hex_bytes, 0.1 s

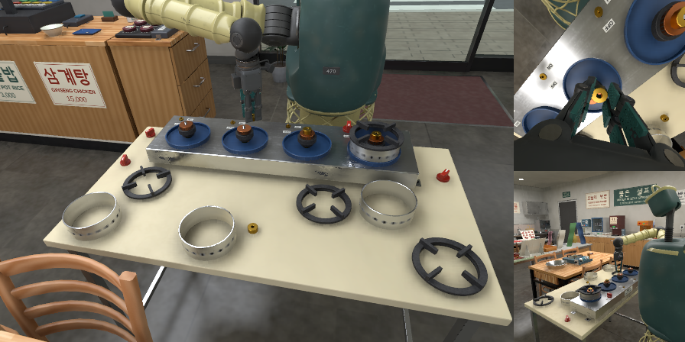R -45 488 899, 0 100 1, 29 1 -96, 23. Base. Camera 665, -4 62 78, 100 6 0

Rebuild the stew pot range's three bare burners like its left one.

7C27E5817800800800FF2800800800
